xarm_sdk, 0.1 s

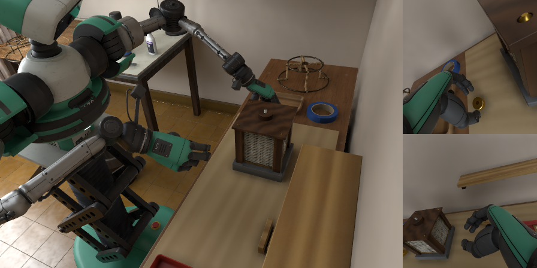R 483 -14 1033, 20 74 -64, 97 -26 1, 20, tips 15 30 124, 24 64 125, 7 64 125, -10 40 66, -22 39 59. L 529 401 864, 1 0 -100, -97 -26 -1, 43, tips 15 -18 124, 23 -76 125, 6 -76 125, -10 -40 66, -21 -39 60. Base. Camera 771 -498 1533, -39 67 -63, 90 43 -10
right.set_servo_cartesian([482.7, -13.9, 1033.4, 179.1, -50.1, 75.8])
right.set_gripper_position(175)
right.move_thumb(14.7, 29.6, 124.3)
right.move_index(23.8, 64.2, 125.2)
right.move_middle(6.5, 64.4, 125.4)
right.move_ring(-9.6, 40.0, 66.0)
right.move_little(-21.7, 39.4, 59.5)
left.set_servo_cartesian([528.9, 400.7, 863.7, -179.2, 0.1, -74.9])
left.set_gripper_position(379)
left.move_thumb(14.9, -18.2, 124.1)
left.move_index(23.5, -75.9, 125.1)
left.move_middle(6.1, -76.0, 125.0)
left.move_ring(-9.9, -40.0, 66.5)
left.move_little(-21.3, -39.1, 60.0)
base.move(0.0, 0.0, 0.0)

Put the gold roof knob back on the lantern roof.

right.set_servo_cartesian([482.8, -14.0, 1033.3, 179.1, -50.1, 75.8])
right.set_gripper_position(176)
right.move_thumb(14.7, 29.5, 124.3)
right.move_index(23.8, 63.6, 125.3)
right.move_middle(6.5, 63.8, 125.4)
right.move_ring(-9.7, 40.0, 66.1)
right.move_little(-21.5, 39.4, 59.5)
left.set_servo_cartesian([530.3, 401.5, 852.3, -179.2, 0.1, -74.8])
left.set_gripper_position(381)
left.move_thumb(15.1, -18.0, 124.1)
left.move_index(23.5, -75.8, 125.5)
left.move_middle(6.0, -75.3, 125.1)
left.move_ring(-10.0, -40.3, 66.0)
left.move_little(-21.0, -39.2, 60.1)
